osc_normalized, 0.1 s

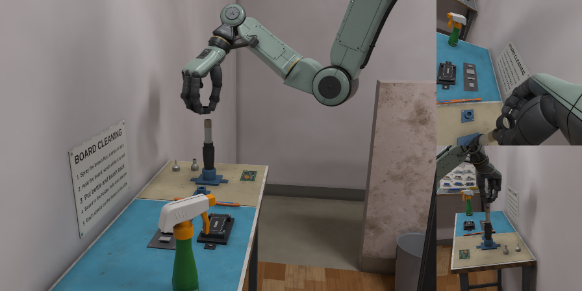R 535 83 230, 2 0 -100, 42 91 1, 28, tips 20 30 149, 31 77 150, 8 77 150, -14 52 67. Camera -5 1041 457, 44 -85 -30, -89 -46 -2

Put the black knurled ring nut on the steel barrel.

[-0.007, -0.021, -0.028, 0.004, 0.004, 0.023, 0.78, 0.000, 0.000, 0.000, 0.000, 0.000, 0.000, 0.000, 0.000, 0.000, 0.000, 0.000, 0.000]
